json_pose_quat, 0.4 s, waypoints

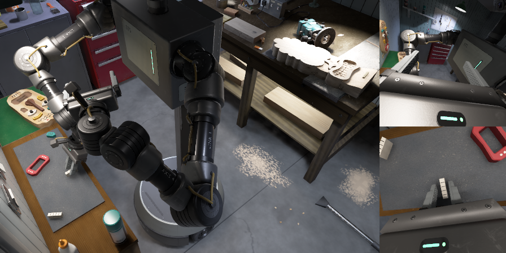R 494 -59 38, 49 4 -87, 9 -100 0, 28. L 359 131 549, -35 -94 -7, -93 34 12, 110. Base. Camera 534 790 1056, -42 -53 -74, -79 61 0
{"right": {"position": [0.494, -0.059, 0.038], "rotation": [0.010, -0.967, -0.043, -0.251], "gripper": 0.028}, "left": {"position": [0.359, 0.131, 0.549], "rotation": [0.583, 0.454, -0.573, 0.354], "gripper": 0.110}, "base": [0.000, 0.000, 0.000]}

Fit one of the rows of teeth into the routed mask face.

{"right": {"position": [0.494, -0.059, 0.037], "rotation": [0.011, -0.968, -0.036, -0.250], "gripper": 0.001}, "base": [0.000, 0.000, -0.001]}
